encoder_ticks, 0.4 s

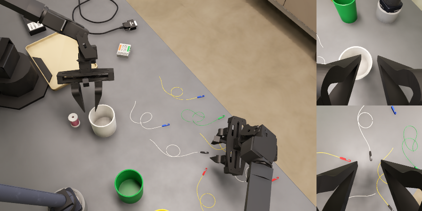R joints 36 33 80 29 66 66, 417 -104 52, -20 40 -90, 68 71 17, 40. L joints 43 -10 132 46 58 80, 187 183 115, -32 -54 -78, -88 47 3, 28. Camera 57 -316 945, 30 41 -86, 82 -57 1
2454,2419,2956,2374,2798,2794,40,2535,1936,3550,2572,2710,2955,28

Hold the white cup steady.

2454,2419,2956,2374,2798,2794,40,2519,1938,3555,2568,2740,2915,28
